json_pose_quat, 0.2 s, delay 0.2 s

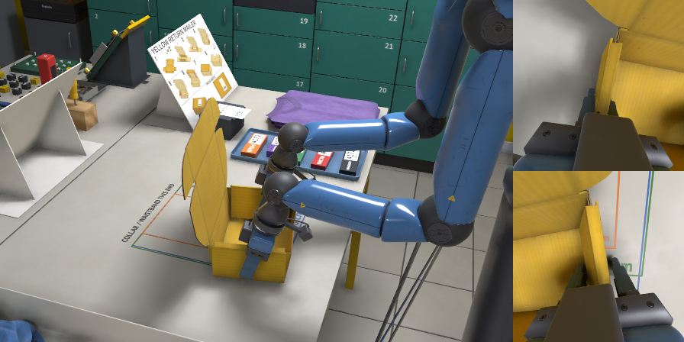R 478 -101 25, 31 4 -95, 8 -100 -1, 48. L 466 132 26, 30 3 -95, 7 -100 -1, 16. Base. Camera 282 1118 877, 15 -85 -51, -98 -19 2
{"right": {"position": [0.478, -0.101, 0.025], "rotation": [0.012, -0.986, -0.041, -0.160], "gripper": 0.048}, "left": {"position": [0.466, 0.132, 0.026], "rotation": [0.010, -0.988, -0.035, -0.150], "gripper": 0.016}, "base": [0.000, 0.000, 0.000]}

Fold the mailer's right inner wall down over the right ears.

{"right": {"position": [0.477, -0.107, 0.022], "rotation": [0.007, -0.987, -0.039, -0.159], "gripper": 0.011}, "left": {"position": [0.466, 0.132, 0.024], "rotation": [0.010, -0.988, -0.036, -0.150], "gripper": 0.011}}
